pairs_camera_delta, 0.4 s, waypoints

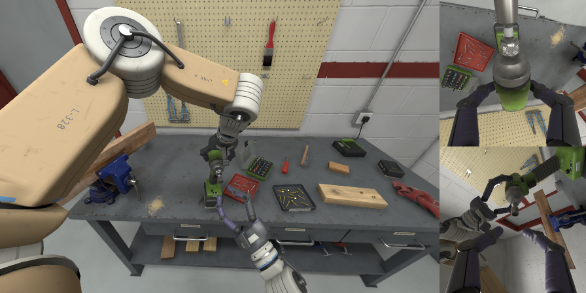R 18 140 436, -52 -69 50, -60 71 36, 34, tips 0 -25 146, 0 25 147. L -13 47 565, -21 53 82, -97 -7 -21, 51, tips 0 34 146, 0 -34 147. Camera 627, 0 -83 -55

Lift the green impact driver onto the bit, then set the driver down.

R: position x=+5 y=+24 z=-35 rotation rx=+0.4 ry=-0.5 rz=-0.6 grip=+1 thumb thumb_x=+0 thumb_y=+0 thumb_z=+0 index index_x=+0 index_y=+1 index_z=+0 | L: position x=-29 y=-24 z=+43 rotation rx=+0.4 ry=+0.8 rz=+0.5 grip=-15 thumb thumb_x=+0 thumb_y=-29 thumb_z=-9 index index_x=+0 index_y=+46 index_z=-20
